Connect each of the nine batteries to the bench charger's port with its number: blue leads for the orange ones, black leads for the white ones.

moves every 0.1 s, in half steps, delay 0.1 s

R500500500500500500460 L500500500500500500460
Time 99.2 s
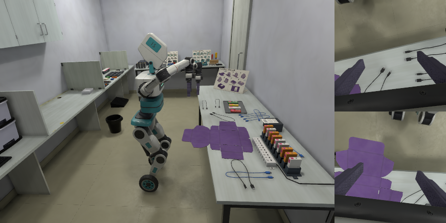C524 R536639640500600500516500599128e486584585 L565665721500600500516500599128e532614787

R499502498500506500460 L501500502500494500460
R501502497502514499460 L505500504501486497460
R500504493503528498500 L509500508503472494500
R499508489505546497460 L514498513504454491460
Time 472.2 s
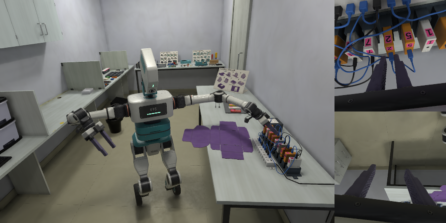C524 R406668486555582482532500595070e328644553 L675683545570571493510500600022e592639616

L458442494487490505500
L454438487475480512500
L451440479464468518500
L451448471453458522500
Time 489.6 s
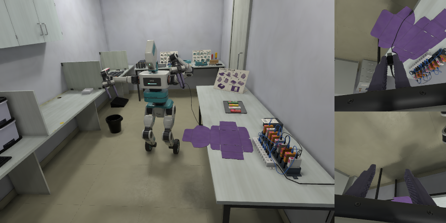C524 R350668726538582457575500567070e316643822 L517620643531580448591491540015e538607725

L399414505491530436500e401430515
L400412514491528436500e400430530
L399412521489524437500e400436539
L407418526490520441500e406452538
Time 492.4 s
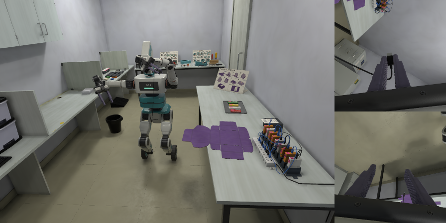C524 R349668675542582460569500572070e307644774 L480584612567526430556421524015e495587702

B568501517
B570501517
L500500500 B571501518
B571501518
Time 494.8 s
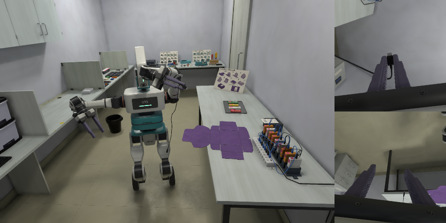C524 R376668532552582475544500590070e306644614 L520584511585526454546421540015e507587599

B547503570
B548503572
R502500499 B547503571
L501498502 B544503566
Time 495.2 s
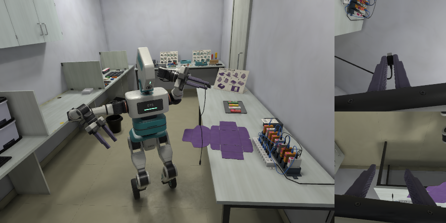C524 R409668501556582487524500597070e322643567 L554585511593526474536421549015e521587594

B539502559
B532502549
R497498502 L497498502 B524501537
R497498502 L497498502 B515500523
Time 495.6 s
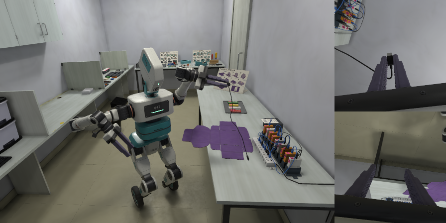C524 R441668481557582497506499600070e348643525 L582585517596526491527421555015e536587593

L496498500 B506500510
R494500501 L495498499
R497498502
L500500500500502500500
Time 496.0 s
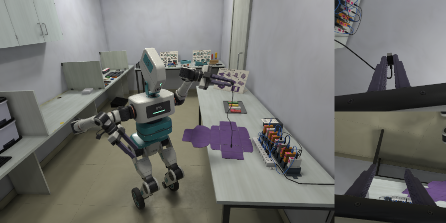C524 R443668479557582498504500600070e350644522 L584584518596526493525421555015e537587593

hold
hold
hold
hold
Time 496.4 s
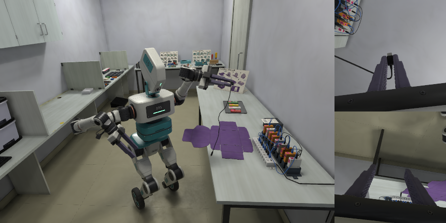C524 R443668479558582498504500600070e350644522 L584584518596526492526421555015e538587594

hold
hold
hold
hold
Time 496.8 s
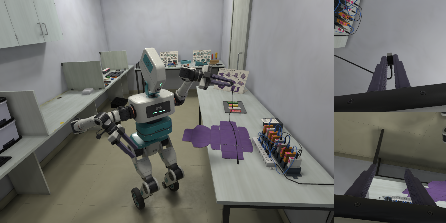C524 R443668479558582498504500600070e350644522 L584584518596526492526421555015e538587594

hold
hold
hold
L510506497
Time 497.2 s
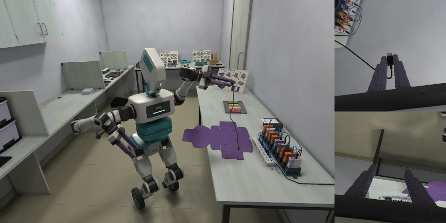C524 R443668479558582498504500600070e350644522 L584584518596526492526421555015e538587594

L520514495
L539528492
L555542492500502500500
L566560499
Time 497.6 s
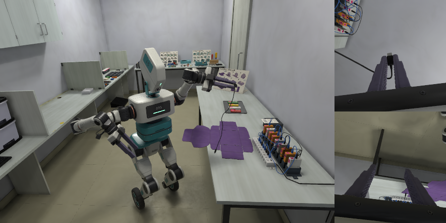C524 R443668479558582498504500600070e350644522 L590589517596526492526421555015e540589593

L570572513500502500500
L568584530
L564592544498500501500
L562598552496498505500
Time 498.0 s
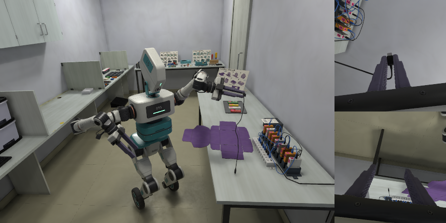C524 R443668479558582498504500600070e350644522 L605605521596525490526421555015e554593600

L561600555492496509500
L561602555483494514500
L561606555472490520500
L560606556465484527500
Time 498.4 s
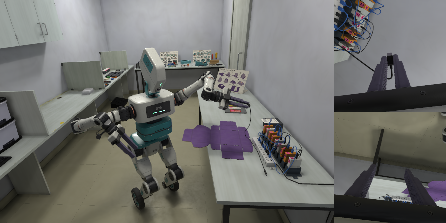C524 R443668479558582498504500600070e350644522 L620631535594533490531432567015e572602615

L558606557461480532500
L557606555461478532500
L557608555461476532500
L557606555462474534500
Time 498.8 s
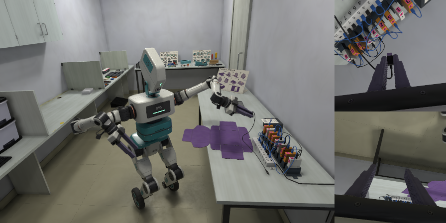C524 R443668479558582498504500600070e350644522 L631652546586550492531459586015e580612624

L556606553463474533500
L553608553468474528500
L551608549473474525500
L545598543479480519500
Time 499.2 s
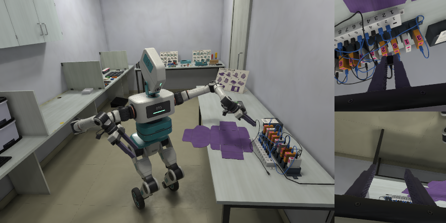C524 R443668479558582498504500600070e350644522 L643676557575566493518490598015e586624636

L536582535486488512500
L524558526492494507500
L515536514e501508509
L506516506
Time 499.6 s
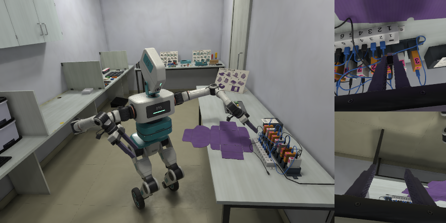C524 R443668479558582498504500600070e350644522 L651692565569572493510500600015e588633642

L501504502
hold
hold
L504506500
L508516502
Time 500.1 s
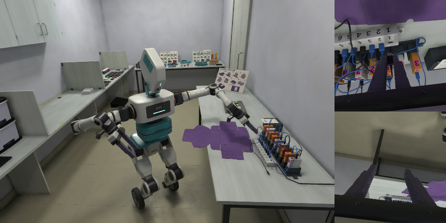C524 R443668479558582498504500600070e350644522 L651693565569572493510500599015e587633642

L512526505
L515532505
L515532503
L513528502
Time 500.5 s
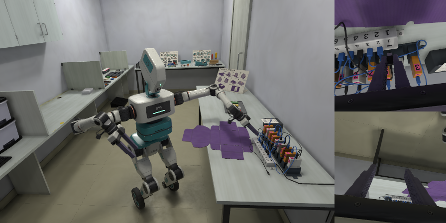C524 R443668479558582498504500600070e350644522 L653698566569572493510500600015e588634642

L508520502e502512496
L503514501e503516501
L500510500
L500510500
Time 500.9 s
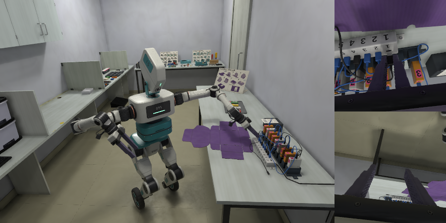C524 R443668479558582498504500600070e350644522 L655703566569572493510500600015e588637641

L500514500
L500518500
L500526500
L502536499501500502500
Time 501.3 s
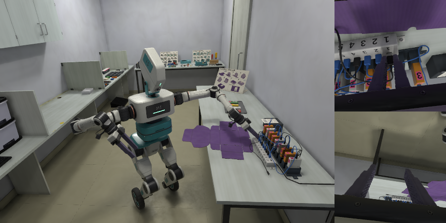C524 R443668479558582498504500600070e350643522 L655704566570571493510500600015e588638641

L500540500
L501538502
L501522502
L501510502
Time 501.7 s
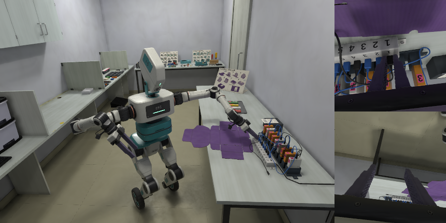C524 R443668480558582498504500600070e350643522 L655706566572570493509500600015e589639640

L501502502
L501494502
hold
L500494500
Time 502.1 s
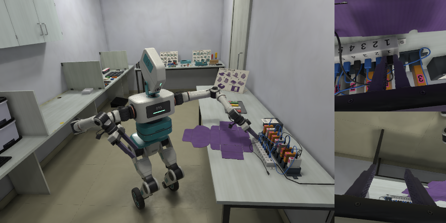C524 R443668479557582498504500600070e350644522 L655706566569572493510500599015e589639640

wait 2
L500496500
L500500500
L500508500
L500516500
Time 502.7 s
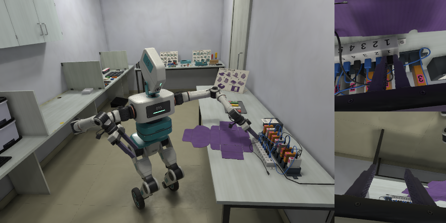C524 R443668479558582498504500600070e350643522 L655706566569572493510500600015e589638640

L500520500
L500524500501502502510
L501520502502502503503
L501514502
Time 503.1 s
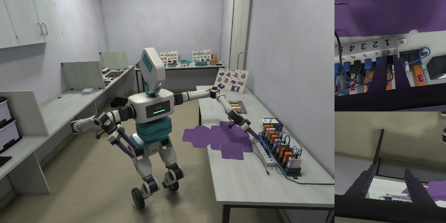C524 R443668480558582498504500600070e350643522 L655706566571570493510500599015e589639640

L503506501500500504500
L500496496
L498492497
L492490502
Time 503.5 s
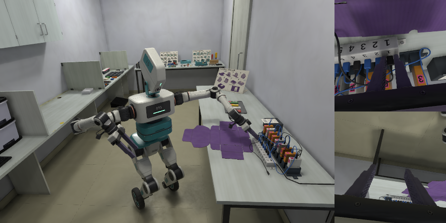C524 R443668479558582498504500600070e350644522 L655706566569572493510500599018e589639640

L485482502
L478472501500500500504
L470460504
L466446505498498501500
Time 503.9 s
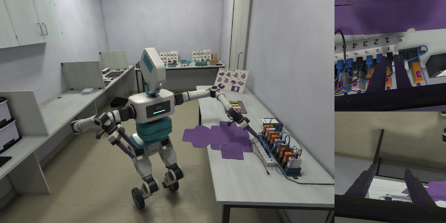C524 R443668479558582498504500600070e350643522 L652701566569572493510500599018e588638642

L469430506493492504500
L474418508488484507500
L484404509476472511500e493470508
L492396509465462515500
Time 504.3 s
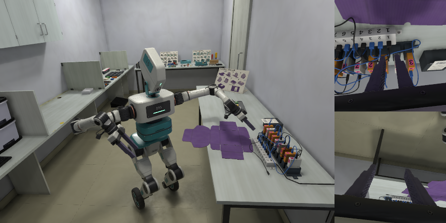C524 R443668479558582498504500600070e350643522 L645685568567574493501508600022e587635646

L492396507456452520500
L489406504451446523500
L485424502449442524500
L482444501456444523500
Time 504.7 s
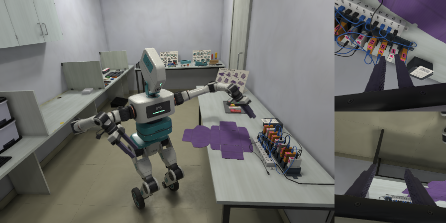C524 R443668479558582498504500600070e350644522 L642661569557582489456541580022e586628646

L488470500474464515500
L497490499491488505500
hold
hold
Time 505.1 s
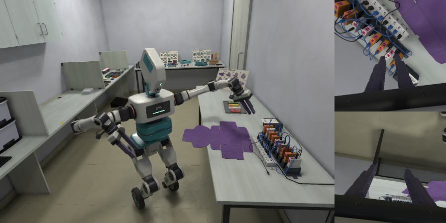C524 R443668479558582498504500600070e350644522 L641657569553584488442546567022e586626645

L488492500481474511500
L475482501460446523500
L468480500456436528500e498490504
L467484498458436531540
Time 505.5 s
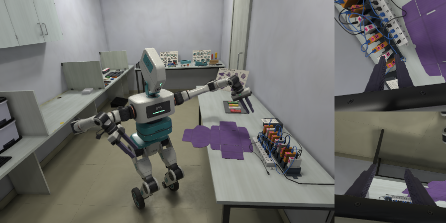C524 R443668479558582498504500600070e350644522 L637655569547587484422549539022e586626645

L464488498461436532500
L462490499463434533500
L461488500464434534500
L460488498467434535500
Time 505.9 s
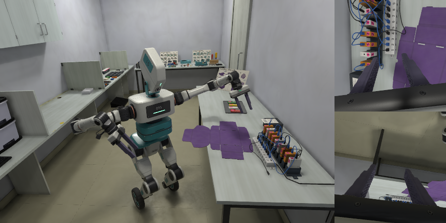C524 R443668479558582498504500600070e350643522 L629652569535591478407531483062e585625646

L457492497470434536500
L454494496471432537500
L453498499474432540500e497502515
L452504500477432541500e498506517
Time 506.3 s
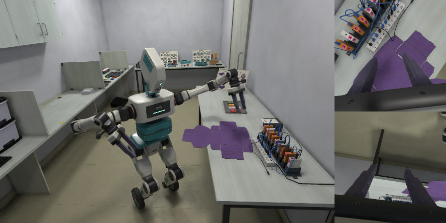C524 R443668479558582498504500600070e350643522 L620650568522593471425497434062e585626649

L451512498478432542500e499510522
L451520498481432543500
L450522497484432544500
L450526497486434547500
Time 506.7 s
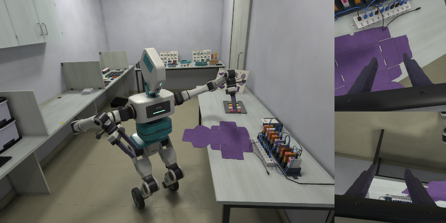C524 R443668479558582498504500600070e350644522 L609653568509593464472468409062e585628653

L448528498488434548500
L449528499491434549500
L448528498494434550500
L448528498495434551500
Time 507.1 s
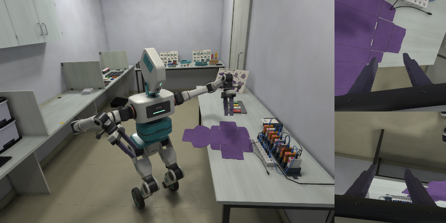C524 R443668479558582498504500600070e350644522 L597659567496590457532461414062e584634659

L446526499498436552500
L449524499500438553500
L455522498500446548500
L461520500502454543500
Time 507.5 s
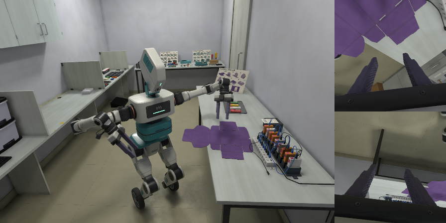C524 R443668479558582498504500600070e350644522 L586665566484586451580482442062e583639665

L472514500502466531500
L483508498501480518500
L492504498501492509500
hold
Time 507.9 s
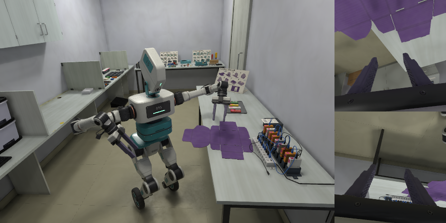C524 R443668479558582498504500600070e350644522 L580668566479582447592499462062e581642669

L500500500
L500500500500500500500
hold
B500500499
B500500492
B500500479
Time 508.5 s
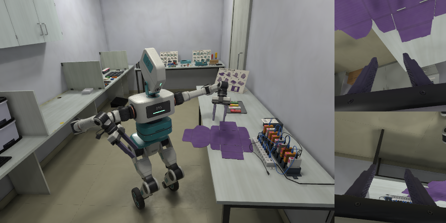C524 R443668479558582498504500600070e350644522 L580668566478582447592500462062e581642669

B500500465
R497500499 B500500452
L499498498 B500500441
R498500501 B500500434
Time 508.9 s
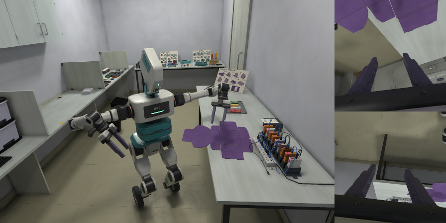C524 R427668482557582491516500599070e341644533 L574668551472582450587500451062e586642657

R498500501 L497500499 B500500430
B500500428
L500500500 B500500430
B500500436
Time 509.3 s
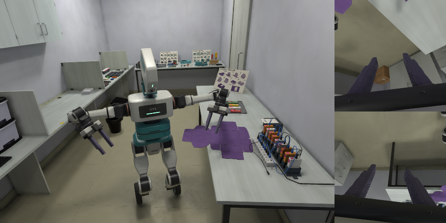C524 R399668491554582479537500593070e326644559 L557668526462582458574500433062e592642627

B500500444
B500500455
B500500468
R502500499 L503500501 B500500482
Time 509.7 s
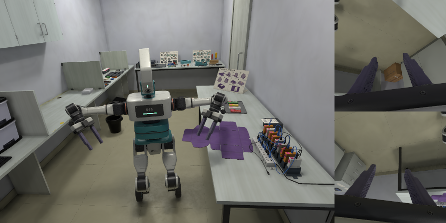C524 R380668501550582470552500586070e319644582 L542668511455582464563500422062e592642603

B503500494
R503500498 L504500502 B513500500
B525500501
L500502496 B527500500
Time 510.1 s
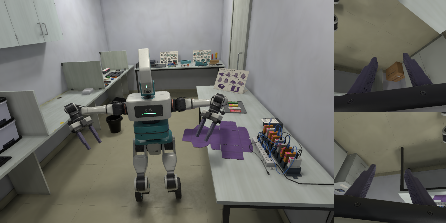C524 R378667499549582469553500585070e318644584 L540667507455582465561500421062e592642597

B517500500
hold
hold
hold
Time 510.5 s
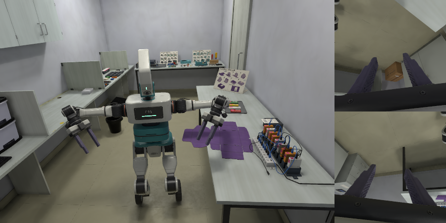C524 R379668493549582470553500585070e318644576 L541668500455582465561500421062e593642589

hold
hold
L511504499495506496500
L523510496490514490500
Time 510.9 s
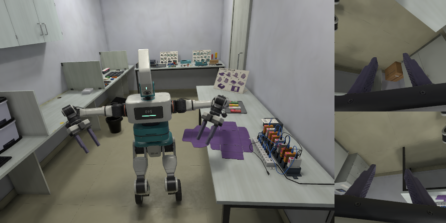C524 R379668493549582470553500585070e318644576 L541668500455582465561499421062e593642590

L544518493482528480500
L563524489472540472500
L580530487467548466500
L588534484464554458500
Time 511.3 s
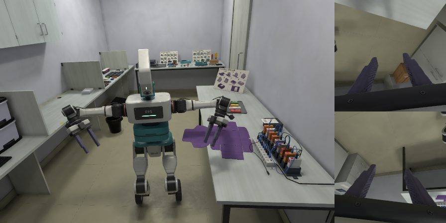C524 R379668493549582470553500585070e318644576 L554673498461583461533473410062e593645593

L592536484464558454500
L594536483466560453500
L595536485468560452500
L592536484469560451500
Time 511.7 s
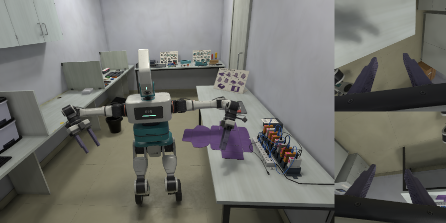C524 R379668493549582469553500585070e318644576 L575681494471584454478448418062e593647597

L592536484471560450500
L595534485473558449500
L595534485475558448500
L592534484478560446500
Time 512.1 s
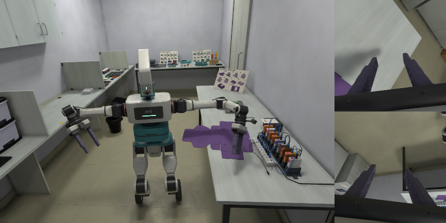C524 R379668493549582469553500585070e318644576 L593688492480584449433450445062e593647598

L592534484480558445500
L594534483482556444500
L597536484485550449500
L597536484490542458500
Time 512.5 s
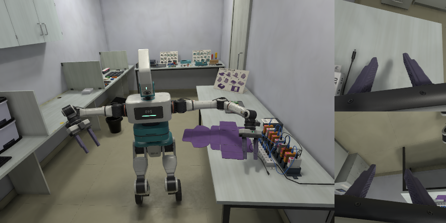C524 R379668493549582469553500585070e318644576 L614695488490582444403480488062e593647596

L591534485492530470500
L580530487495518482500
Re500502500 L560522489497508490500e495490455
L537514493
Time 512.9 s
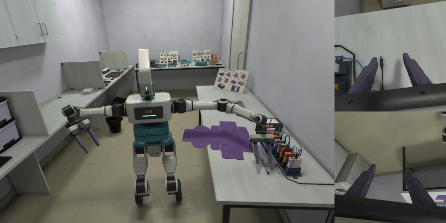C524 R379667493549582469553500585070e318644576 L634703485494581442400499509062e592646585

L519504496
hold
hold
hold
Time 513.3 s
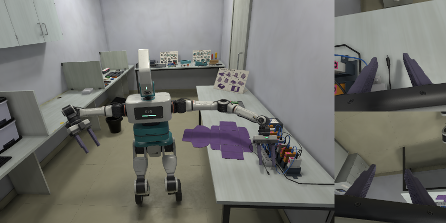C524 R379668493549582470553500585070e318644576 L636704485495581441400500509062e592645582

hold
L502508496502498499461
L506520494
L507532492502498499500
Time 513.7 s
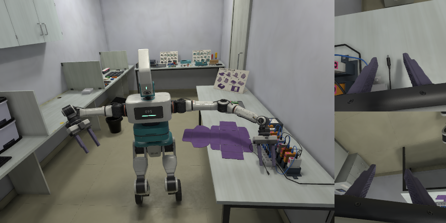C524 R379668493549582470553500585070e318644576 L637706484496581442400500508062e592645581

L508538491503496501500
L509538492
L506536494
L503528498
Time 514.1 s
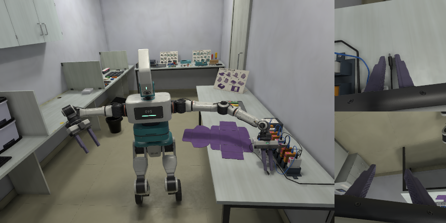C524 R379668493549582470553500585070e318644576 L638714483496582443400500506023e591647576

L502520499
L500510500
hold
hold
